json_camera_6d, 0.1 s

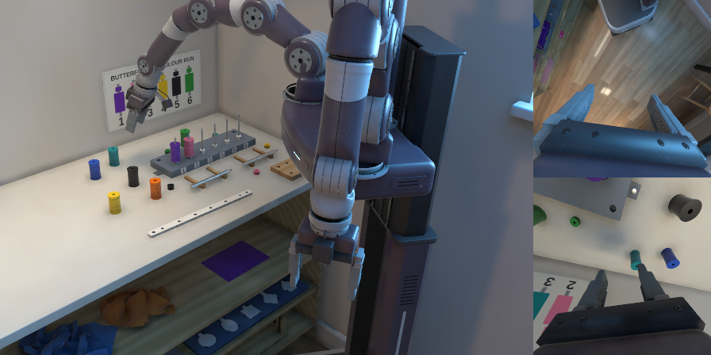R -412 -169 1852, -34 73 59, -29 52 -81, 54. L 100 188 1044, -3 87 49, 95 18 -26, 94. Base. Camera 1704, 4 -88 -48
{"right": {"position": [-0.412, -0.169, 1.852], "rotation": [0.894, 0.446, -0.034, -0.288, 0.517, -0.806], "gripper": 0.054}, "left": {"position": [0.100, 0.188, 1.044], "rotation": [0.315, -0.457, 0.832, 0.949, 0.182, -0.259], "gripper": 0.094}, "base": [0.000, 0.000, 0.000]}

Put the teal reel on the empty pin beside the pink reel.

{"right": {"position": [-0.457, -0.169, 1.849], "rotation": [0.802, 0.595, -0.054, -0.392, 0.456, -0.799], "gripper": 0.054}, "left": {"position": [0.100, 0.188, 1.044], "rotation": [0.315, -0.458, 0.831, 0.949, 0.182, -0.259], "gripper": 0.094}, "base": [0.000, 0.000, 0.000]}
